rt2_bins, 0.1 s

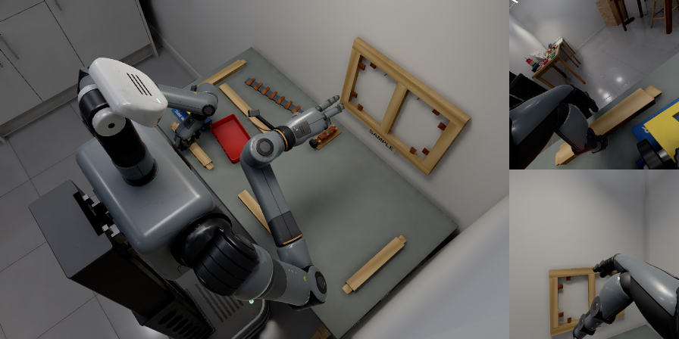R 522 -14 408, 74 35 -57, 66 -54 52, 96, tips 17 -13 122, 29 106 123, 6 107 125, -13 40 67. L 290 384 39, 0 1 -100, 100 -1 0, 47, tips 17 -15 124, 26 -79 125, 6 -79 124, -13 -40 66. Base. Camera 22 -430 1226, 28 41 -87, 78 -63 -5

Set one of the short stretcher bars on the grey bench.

0 128 128 128 128 128 128 0 128 128 128 128 128 128 128 128 128 128 128 128 128 128 123 128 128 128 128 128 128 128 128 128 128 128 128 128 128 128 128 128 128 128
